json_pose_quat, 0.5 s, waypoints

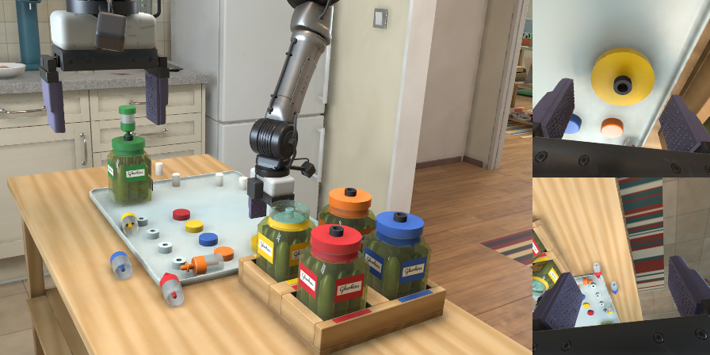R 517 9 1190, 0 0 -100, 0 -100 0, 94. L 173 416 866, 0 0 -100, 100 0 0, 94. Base. Camera 1127 -144 1330, -82 47 -32, 49 87 4
{"right": {"position": [0.517, 0.009, 1.190], "rotation": [0.001, 1.000, 0.000, 0.000], "gripper": 0.094}, "left": {"position": [0.173, 0.416, 0.866], "rotation": [0.001, 0.708, 0.706, -0.002], "gripper": 0.094}, "base": [0.000, 0.000, 0.000]}

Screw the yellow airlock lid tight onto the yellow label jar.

{"right": {"position": [0.518, 0.010, 1.190]}, "left": {"position": [0.174, 0.418, 0.834], "rotation": [0.001, 0.709, 0.705, -0.001]}}
